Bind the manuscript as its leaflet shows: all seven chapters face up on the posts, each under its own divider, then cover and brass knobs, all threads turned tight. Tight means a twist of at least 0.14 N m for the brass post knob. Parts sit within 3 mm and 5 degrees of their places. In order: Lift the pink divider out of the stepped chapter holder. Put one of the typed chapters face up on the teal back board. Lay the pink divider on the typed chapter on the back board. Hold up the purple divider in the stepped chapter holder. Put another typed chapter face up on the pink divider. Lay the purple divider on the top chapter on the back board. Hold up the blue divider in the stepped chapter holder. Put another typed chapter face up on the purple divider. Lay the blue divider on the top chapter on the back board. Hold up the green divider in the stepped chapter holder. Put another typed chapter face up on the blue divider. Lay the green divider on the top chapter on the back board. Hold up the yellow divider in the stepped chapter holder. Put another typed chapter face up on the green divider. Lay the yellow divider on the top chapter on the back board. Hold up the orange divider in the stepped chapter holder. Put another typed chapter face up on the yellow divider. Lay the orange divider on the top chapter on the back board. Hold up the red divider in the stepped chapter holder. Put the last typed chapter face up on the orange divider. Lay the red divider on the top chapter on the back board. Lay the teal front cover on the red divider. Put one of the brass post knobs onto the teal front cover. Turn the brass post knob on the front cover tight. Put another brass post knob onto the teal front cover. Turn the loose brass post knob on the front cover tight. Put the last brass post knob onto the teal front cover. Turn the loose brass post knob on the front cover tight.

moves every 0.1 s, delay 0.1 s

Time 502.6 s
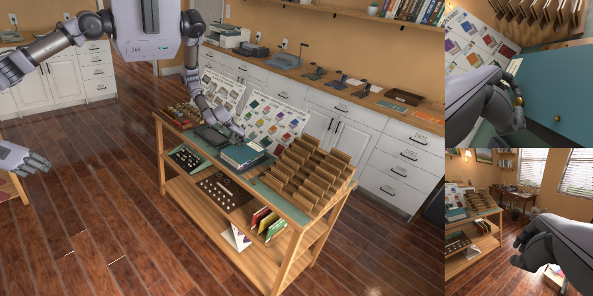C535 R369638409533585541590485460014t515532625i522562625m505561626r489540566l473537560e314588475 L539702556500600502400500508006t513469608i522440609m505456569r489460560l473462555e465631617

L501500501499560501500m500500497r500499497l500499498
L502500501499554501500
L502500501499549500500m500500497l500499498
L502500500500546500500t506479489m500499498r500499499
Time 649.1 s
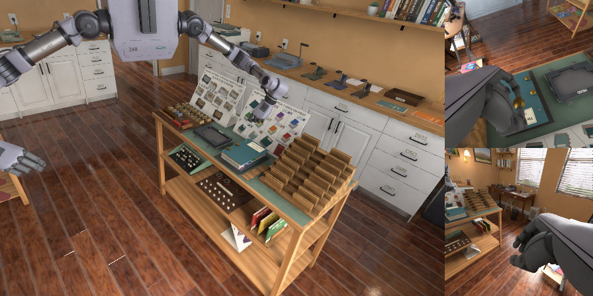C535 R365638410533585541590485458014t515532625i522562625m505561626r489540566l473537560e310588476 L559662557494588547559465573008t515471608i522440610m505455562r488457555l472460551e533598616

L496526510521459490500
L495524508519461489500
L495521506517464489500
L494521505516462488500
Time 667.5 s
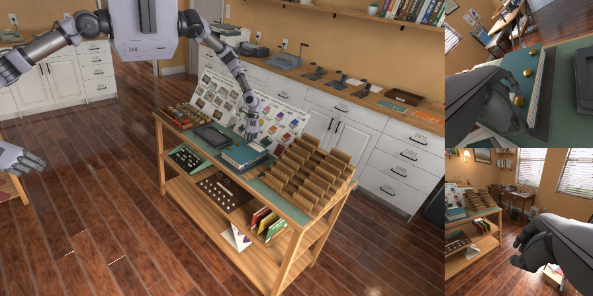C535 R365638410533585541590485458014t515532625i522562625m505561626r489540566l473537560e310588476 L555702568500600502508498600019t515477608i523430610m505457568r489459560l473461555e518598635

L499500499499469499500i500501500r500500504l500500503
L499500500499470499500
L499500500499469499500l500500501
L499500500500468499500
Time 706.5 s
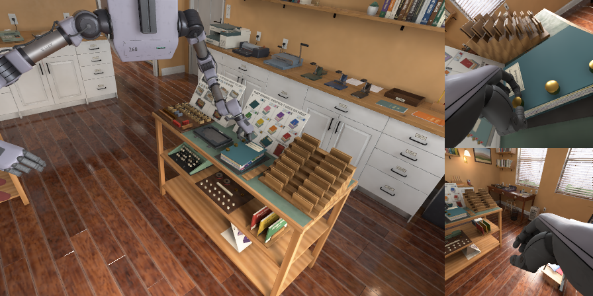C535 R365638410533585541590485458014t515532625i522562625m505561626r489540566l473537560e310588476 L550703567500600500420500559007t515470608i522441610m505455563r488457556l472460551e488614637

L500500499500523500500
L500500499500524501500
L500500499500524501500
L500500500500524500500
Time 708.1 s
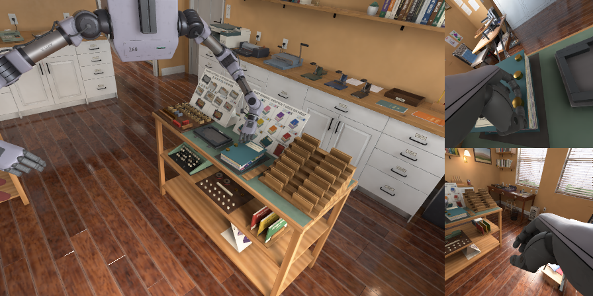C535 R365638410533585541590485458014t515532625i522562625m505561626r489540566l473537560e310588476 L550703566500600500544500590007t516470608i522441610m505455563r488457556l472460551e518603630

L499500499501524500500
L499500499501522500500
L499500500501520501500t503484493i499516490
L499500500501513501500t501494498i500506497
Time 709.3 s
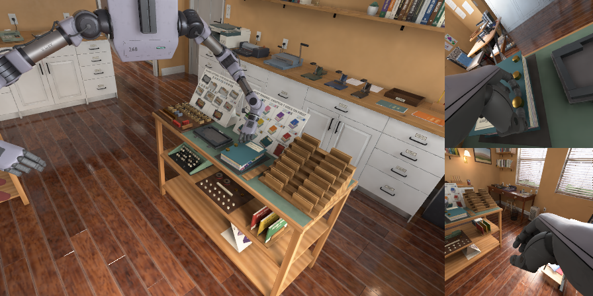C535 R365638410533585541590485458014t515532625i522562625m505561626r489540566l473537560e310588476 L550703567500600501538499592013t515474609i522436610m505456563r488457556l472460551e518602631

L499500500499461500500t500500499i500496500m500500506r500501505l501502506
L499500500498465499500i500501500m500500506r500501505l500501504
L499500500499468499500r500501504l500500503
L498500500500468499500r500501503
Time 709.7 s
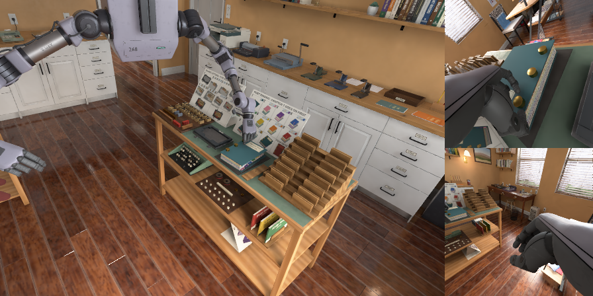C535 R365638410533585541590485458014t515532625i522562625m505561626r489540566l473537560e310588476 L551703567499600501482499598020t515478608i523429609m505456571r489459563l473463558e509602639

L499500500500467499500
L499501500499466499500
L500501500499467499500
L499501500500460499500
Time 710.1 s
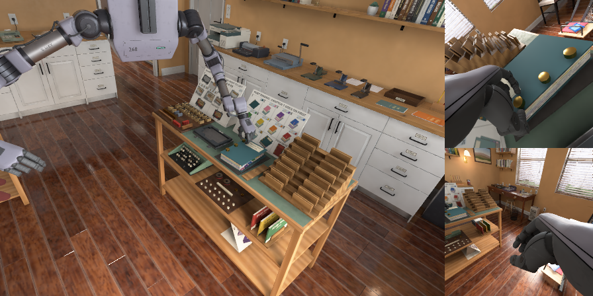C535 R365638410533585541590485458014t515532625i522562625m505561626r489540566l473537560e310588476 L550702567499600500444499583019t516477608i523430609m505457574r489460566l473462559e495609640

L500501500501448499500
L499501500501441499500
L500500499500438499500t500501500
L500500500501436499500t500498500i500503500
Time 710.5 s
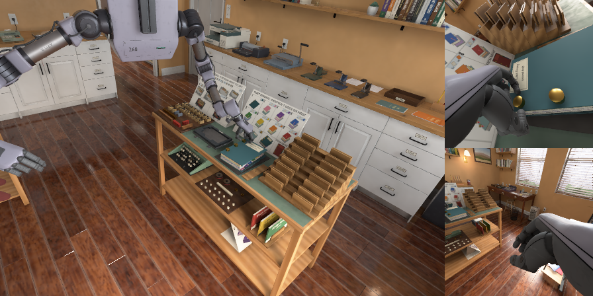C535 R365638410533585541590485458014t515532625i522562625m505561626r489540566l473537560e310588476 L550703567499600500403499523019t516477608i523430609m505456574r489460566l473462559e482620633

L499501500501438500500t500495499i499505498m500500499r500500499l500500499
L498501499501443500500t500499500i500501500m500500501r500500501l500501500
L498501499502452500500t500499500i500502500r500499500l500501500
L499501500502462500500t501493498i500508498m500500498r500499498l500500499
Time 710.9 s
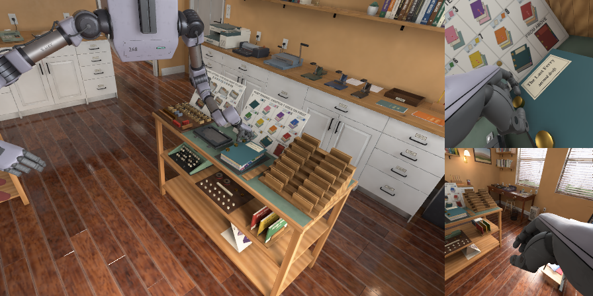C535 R365638410533585541590485458014t515532625i522562625m505561626r489540566l473537560e310588476 L550703567500600498420499440014t516474608i523433608m505457574r489460566l473462559e478632613

L499500499502473501500t500501501i500500501m500499500r500500501l500499500
L499500500501484501500t500499501i500501501m500500501r500501501
L500500500501493501500t500498500i500503500m500500501r500500501
Lt501489496i499511495m500500497r500500497l500500498
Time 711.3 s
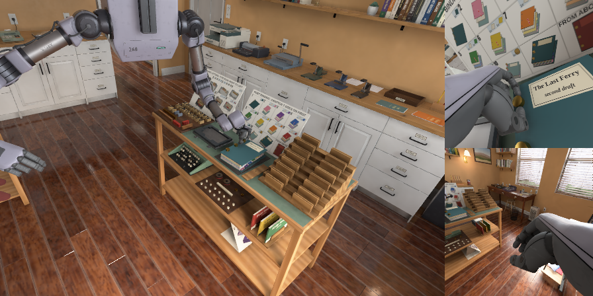C535 R365638410533585541590485458014t515532625i522562625m505561626r489540566l473537560e310588476 L550703567501600500451500413013t516473608i523435609m505456574r489460566l473462559e482635603

L500500501500499500500t502482492i499517490m500500497
L500500500t502484493i499515491m500500497r500500497l500500497
Lt501488496i499513494m500500497r500500497
Lt501492497i499510496m500500497r500500497l500500498
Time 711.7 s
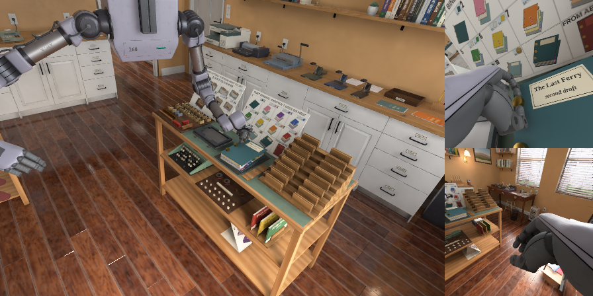C535 R365638410533585541590485458014t515532625i522562625m505561626r489540566l473537560e310588476 L550703567500600500454500411007t515470607i522438609m505456571r489460563l473462557e483635602

L500500500500506500500t502489496i499512494m500500497r500500497l500500498
L500501500500516500500t502486494i499514492m500500497r500499497l500500498
L500501500500522500500t503484493i499516491m500500497l500499498
L500501501500524500500t502486494i499514492m500500497r500499497l500499498
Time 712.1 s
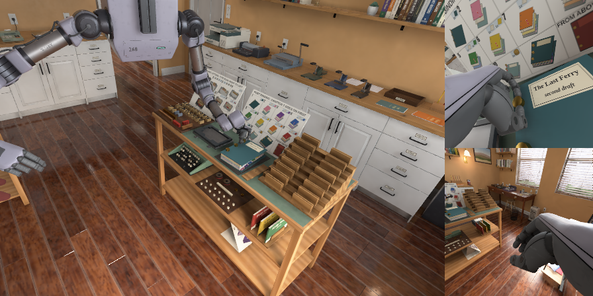C535 R365638410533585541590485458014t515532625i522562625m505561626r489540566l473537560e310588476 L550703567500600500445500417007t515470608i522439609m505456567r489460559l473462554e481635604

L500500501500524500500t503484493i499516491m500500497l500499498
L500501501500525500500t503482491i499518489m500499498r500499498l500499498
L500501500500525500500t503480490i498519488m500499498r500499499
L500501500500524500500r500499499l500499499
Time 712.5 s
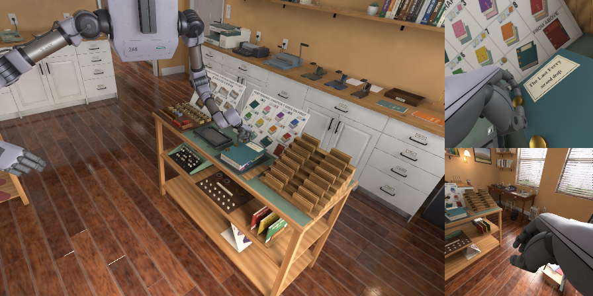C535 R365638410533585541590485458014t515532625i522562625m505561626r489540566l473537560e310588476 L550703567500600500420500440007t515470608i522439609m505456564r488458556l472461552e478632612

L500501501499524500500
L500500501499525500500
L500500501500524500500
L500501501500524500500
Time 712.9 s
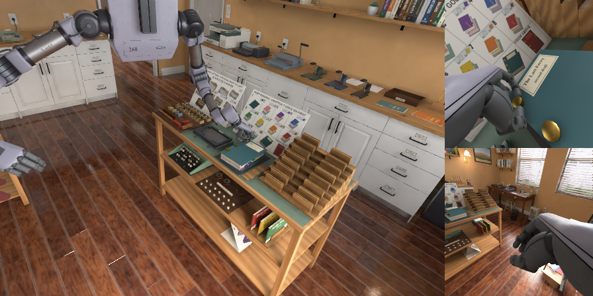C535 R365638410533585541590485458014t515532625i522562625m505561626r489540566l473537560e310588476 L550703567501600500404500472008t515469608i522439609m505455562r488457555l472460551e477628621

L500501501500524501500
L500500501500524501500
L500500501500524500500
L501500501499524500500
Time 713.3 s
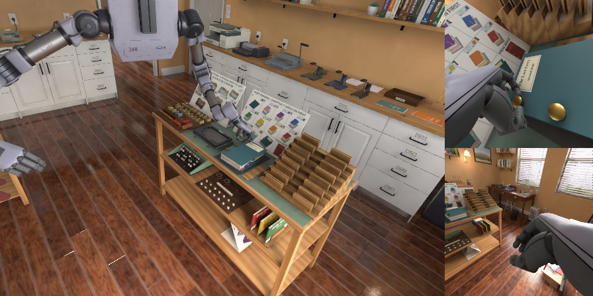C535 R365638410533585541590485458014t515532625i522562625m505561626r489540566l473537560e310588476 L550703567500600500400500506008t514469608i522439609m505455562r488457555l472460551e479623629

L501501501499524501500
L501500501500524501500
L501500500500524500500
L501500500500524500500
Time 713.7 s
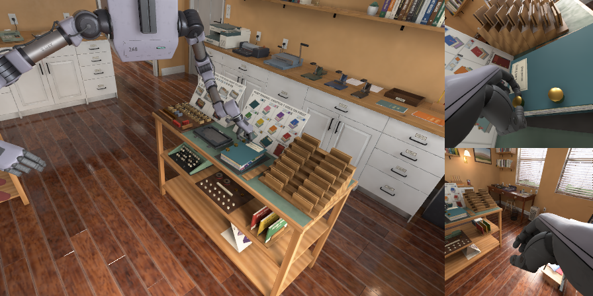C535 R365638410533585541590485458014t515532625i522562625m505561626r489540566l473537560e310588476 L550703567500600500408500540008t515469608i522439609m505455562r488457555l472460551e484617635

L501500500500524500500
L501500500500524500500
L501500500500524500500
L501500500500524501500
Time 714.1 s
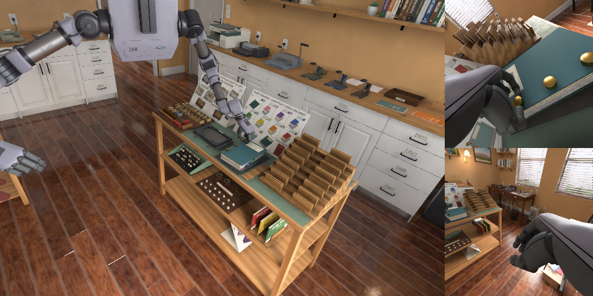C535 R365638410533585541590485458014t515532625i522562625m505561626r489540566l473537560e310588476 L550703567501600500427501569008t515469608i522439609m505455562r488457555l472460551e490613639

L501500500500524501500
L501501500500524501500
L501501500501525500500
L501501500501525500500
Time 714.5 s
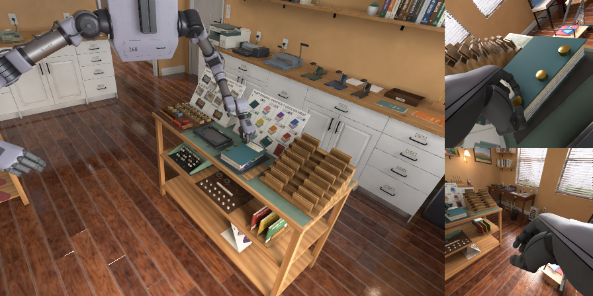C535 R365638410533585541590485458014t515532625i522562625m505561626r489540566l473537560e310588476 L551703567500600499455501589008t515469608i522439609m505455562r488457555l472460551e499607640

L501501500501524501500
L501501500500524501500
L500501500500524501500
L500500500501525501500t505480490i499520487
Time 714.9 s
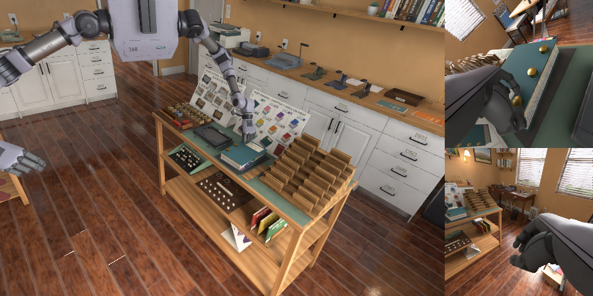C535 R365638410533585541590485458014t515532625i522562625m505561626r489540566l473537560e311588476 L551703567501600500488500599008t515469608i522439609m505455562r488457555l472460551e510602638

L500500499501525501500
L500500499500525501500
L500500499500524501500
L500500499500525501500
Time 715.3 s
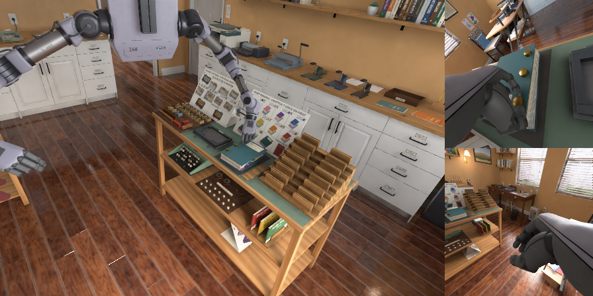C535 R365638410533585541590485458014t515532625i522562625m505561626r489540566l473537560e311588476 L551703567501600500523500597008t517470608i522439609m505455562r488457555l472460551e517601633

L499500499500524501500
L499500499500524501500
L499500499501524500500
L499500499501525500500
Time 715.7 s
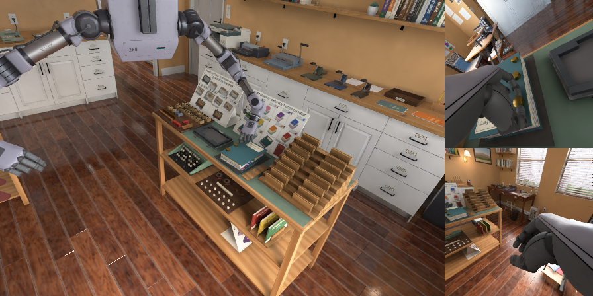C535 R365638410533585541590485458014t515532625i522562625m505561626r489540566l473537560e310588476 L551703566500600499555501584008t517470608i522439609m505455562r488457555l472460551e519605627

L499500500501521500500
L499500500500515501500t502480490i499519487
L499500500500509501500t501490496i499510495
Lt500501500i500501500
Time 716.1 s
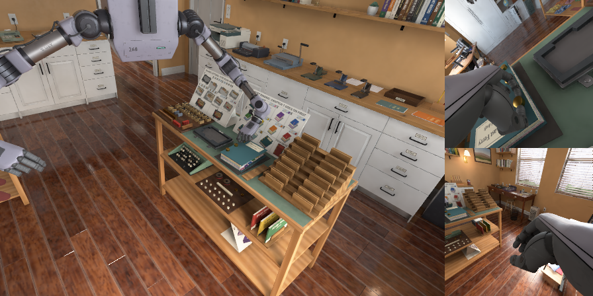C535 R365638410533585541590485458014t515532625i522562625m505561626r489540566l473537560e310588476 L550703566500600500577500564008t517470608i522439609m505455562r488457555l472460551e519610621

L500500500501501500500i500499500
L500500500t500499500i500501500
L500499500500484500500t500499500i500500499
L500499500500460499500t500501500i500499500
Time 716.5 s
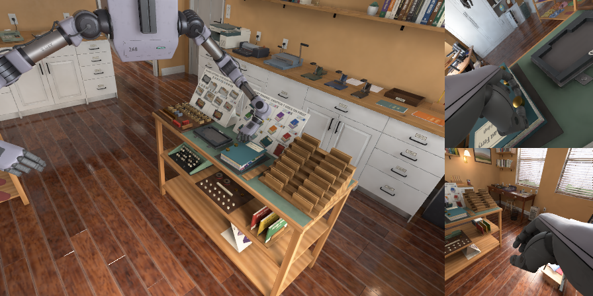C535 R365638410533585541590485458014t515532625i522562625m505561626r489540566l473537560e310588476 L550703566500600500579500561010t517471608i522438610m505455562r488457555l472460551e519611620

L500499502500448500500t500504500i500495500
L500499502500449500500t500508500i501491500m500501504r500501504l500501503
L501500501500454500500t499506500i501493500m500502507r500501505l500501504
L500500500499460499500t499502500m500502508r500501505l500501504
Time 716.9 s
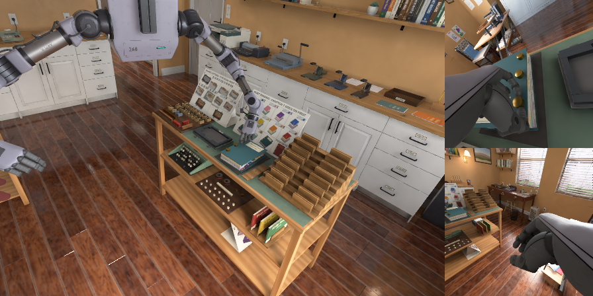C535 R365638410533585541590485458014t515532625i522562625m505561626r489540566l473537560e310588476 L551703567500600501528499596016t517476609i523433610m505455563r488458556l472460551e517601632

L499500500499465499500m500500506r500501506l500501505
L499499500499467499500m500499505r500501505
L500499499499468499500i500501500r500501504l500501503
L499500499499467499500l500501502
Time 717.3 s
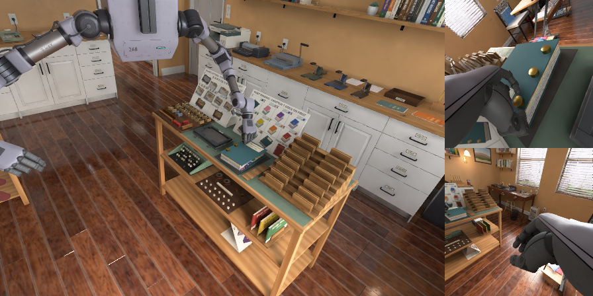C535 R365638410533585541590485458014t515532625i522562625m505561626r489540566l473537560e310588476 L551703567499600501475499597020t516478609i523429610m505457572r489459564l473462558e507603639

L499501499499466499500
L499501500500466498500
L500501500500463499500
L500500500500454499500
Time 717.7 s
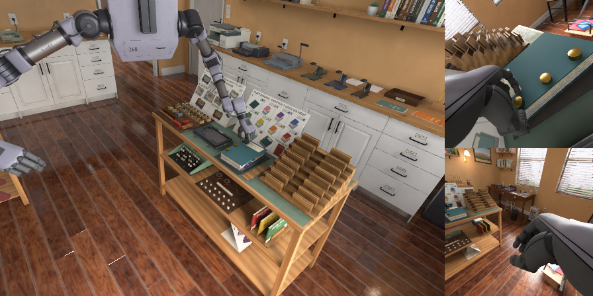C535 R365638410533585541590485458014t515532625i522562625m505561626r489540566l473537560e310588476 L550703567499600500434499575020t516478609i523430610m505456574r489460566l473463559e493611639

L500500500500446499500
L499500500500440498500
L499500499500437499500t500498500i500502500
L499501499501436499500t500498499i500502499
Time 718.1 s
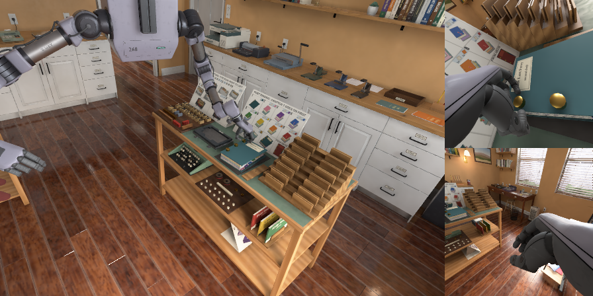C535 R365638410533585541590485458014t515532625i522562625m505561626r489540566l473537560e310588476 L550703567499600499401499512020t516478609i523430610m505456574r489460566l473463559e481622631

L499501499501439500500t500492498i499508497m500500498r500500498l500500498
L499501499501447500500t500498500i500501500m500500501r500500501l500499500
L500501500502457500500t500497499i500504499m500500499r500500499l500500499
L499501500502468501500t499502501i500497502m500500501r500500501l500500501
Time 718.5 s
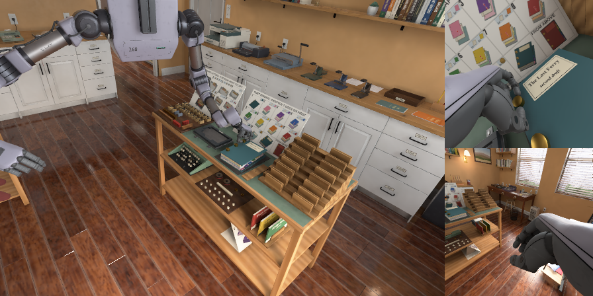C535 R365638410533585541590485458014t515532625i522562625m505561626r489540566l473537560e310588476 L550703567500600498426499433011t516472607i523436608m505456573r489460565l473462558e479633611

L499500500501478501500i500501501
L500500500501489500500t500498501i500504501
L500500501501495500500t500495500
L500500500i499505500
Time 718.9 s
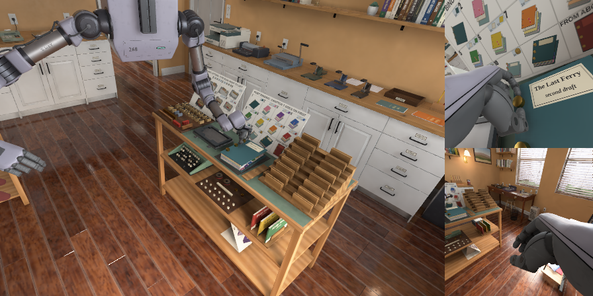C535 R365638410533585541590485458014t515532625i522562625m505561626r489540566l473537560e310588476 L550703567501600500452500412012t515473608i522436610m505456574r489460566l473462559e482635603

Lt500496500i500499500
Lt501496498i500505497
Lt502488494i499513492m500500497r500500497l500500498
L500500500500502500500t503481490i499520487
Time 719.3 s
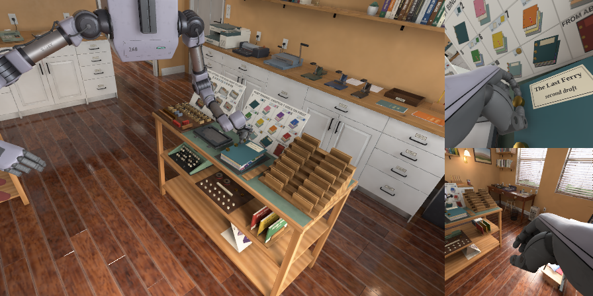C535 R365638410533585541590485458014t515532625i522562625m505561626r489540566l473537560e310588476 L550703567500600500453500412008t515470608i522438610m505456574r489460566l473462559e483635602

L500500500500511500500t503481490i499520487m500500497r500500497l500500497
L500500500500519500500t503480490i498521488m500500497r500500497
L500499500500523500500m500500497l500500498
L500500500499524500500m500500497r500500497l500500498
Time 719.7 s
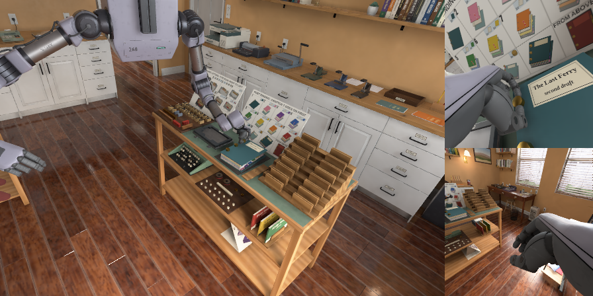C535 R365638410533585541590485458014t515532625i522562625m505561626r489540566l473537560e310588476 L550703567500600501441501419006t516469608i522439609m505456570r489460562l473462556e481635605

L500500500499524500500t503479489i498520487m500500497r500499497l500500498
L500500500499524500500
L500500500500524501500m500500497r500499498l500499498
L500500500500524501500
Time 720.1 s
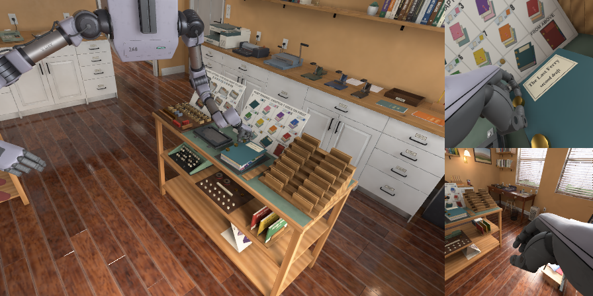C535 R365638410533585541590485458014t515532625i522562625m505561626r489540566l473537560e310588476 L550703567501600500417501444006t515469608i522439610m505456566r488459558l473462554e478632613

L500500500499524500500
L500500500499524500500m500499498r500499499l500499498
L500500500499524501500
L500500500499524501500
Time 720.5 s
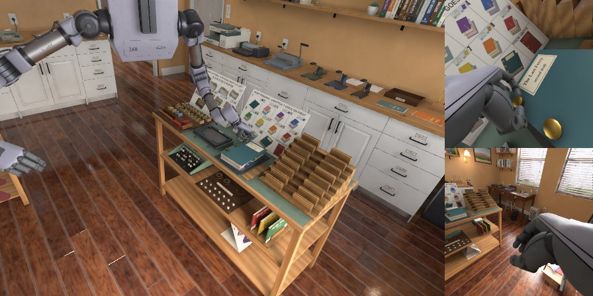C535 R365638410533585541590485458014t515532625i522562625m505561626r489540566l473537560e310588476 L550703567501600501403501476006t515469608i522439610m505456564r488458557l473461552e477628622

L500500500499524501500
L500500500500524500500
L500500500500524500500
L500500500500524501500
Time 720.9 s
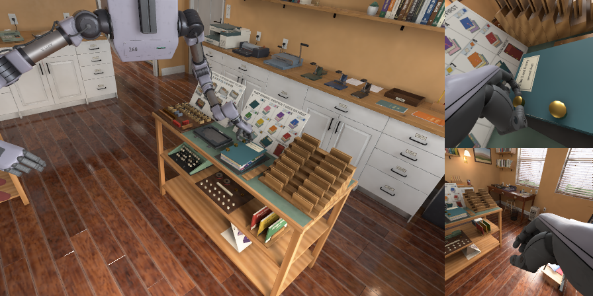C535 R365638410533585541590485458014t515532625i522562625m505561626r489540566l473537560e311588476 L551703567501600500401501511007t515469608i522440610m505455563r488458556l472461551e480622630

L501500500500524501500
L500500500500522501500
L500500500500517501500
L500500500500511501500
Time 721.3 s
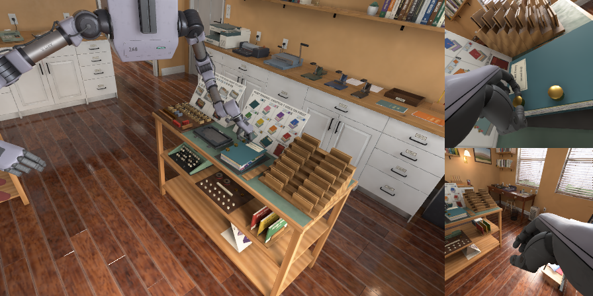C535 R365638410533585541590485458014t515532625i522562625m505561626r489540566l473537560e310588476 L551703567501600500410500543007t515469608i522439610m505455563r488458556l472461551e485617635

L500500500500509500500
L500500500500508500500
L500500500500508501500
L500500500500509501500
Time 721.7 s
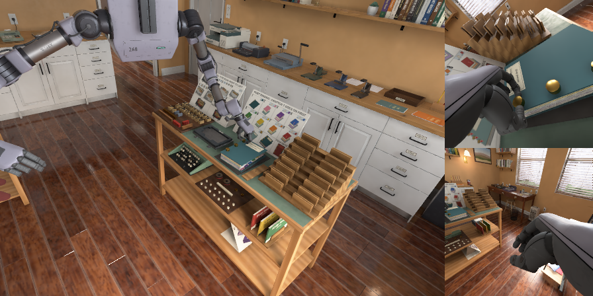C535 R365638410533585541590485458014t515532625i522562625m505561626r489540566l473537560e310588476 L551703567501600500416501555007t515469608i522440610m505455563r488458556l472461551e487615637

L500500500500515501500
L500500500501521500500
L500500500501524500500
L500500500500524501500
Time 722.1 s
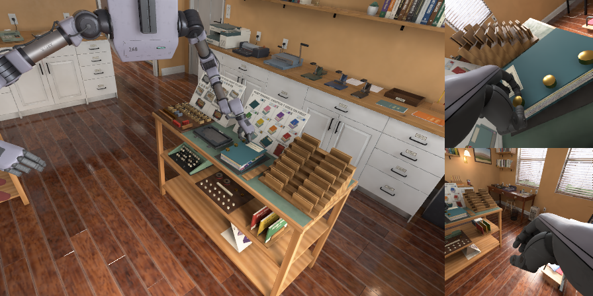C535 R365638410533585541590485458014t515532625i522562625m505561626r489540566l473537560e310588476 L551703567501600500430501572007t515469608i522440610m505455563r488458556l472461551e491612639

L501500500500524501500
L500500500501524500500
L500500500501524500500
L500500500501525501500
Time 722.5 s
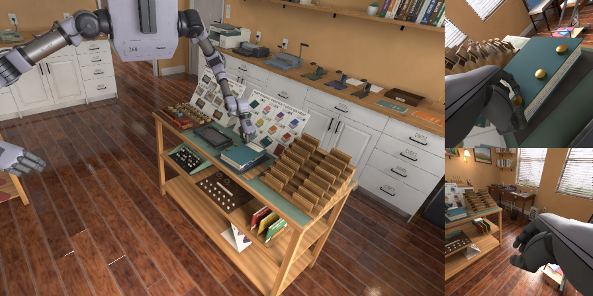C535 R365638410533585541590485458014t515532625i522562625m505561626r489540566l473537560e310588476 L551703567501600499459501591007t515469608i522440610m505455563r488458556l472461551e500607640

L500500500501525501500
L500500500501525501500
L500500500501524501500
L500500500501524501500
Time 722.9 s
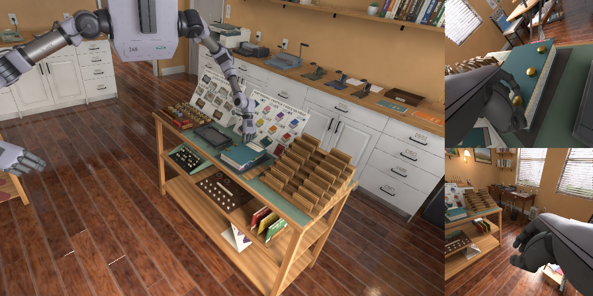C535 R365638410533585541590485458014t515532625i522562625m505561626r489540566l473537560e311588476 L551703567501600499493501600007t515469608i522440610m505455563r488458556l472461551e512601638

L500500499501525501500
L500500499501525500500
L500500500501525500500
L500500500501524501500
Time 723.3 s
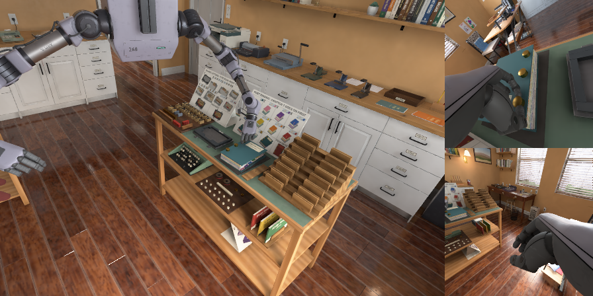C535 R365638410533585541590485458014t515532625i522562625m505561626r489540566l473537560e310588476 L551703566500600499523501597007t515469608i522440610m505455563r488458556l472461551e517602632

L500500499501525501500
L500500499501525500500
L500500500501525500500
L500500500501523500500
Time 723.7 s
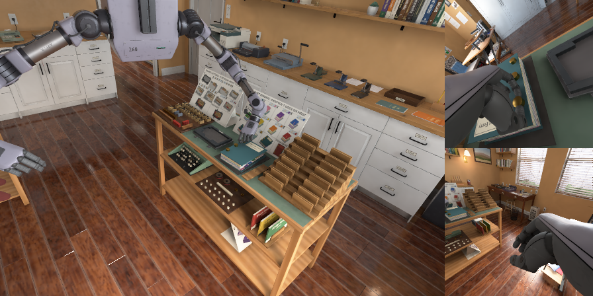C535 R365638410533585541590485458014t515532625i522562625m505561626r489540566l473537560e310588476 L551703566500600499559501581007t516469608i522440610m505455563r488458556l472461551e519606626

L500500500501518500500
L499500500501512500500t500485493i499515491l500499500
L500500501500494500500t499495498i500505498l500499500
Lt499500500i500500499l500501500
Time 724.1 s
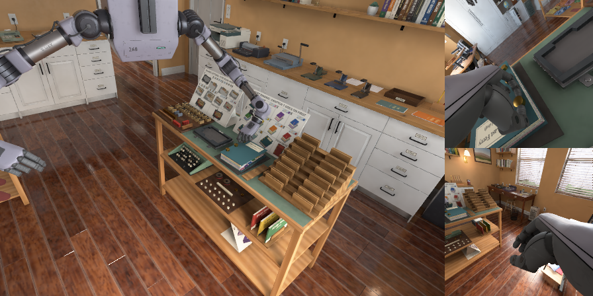C535 R365638410533585541590485458014t515532625i522562625m505561626r489540566l473537560e310588476 L551703566499600499577501564008t518470609i522439610m505455563r488458556l472460551e519610620

Lt499500500i500499500l500501500
Lt500501500
L500500500500501500500t500501500i500499500
Lt499504500i500497500
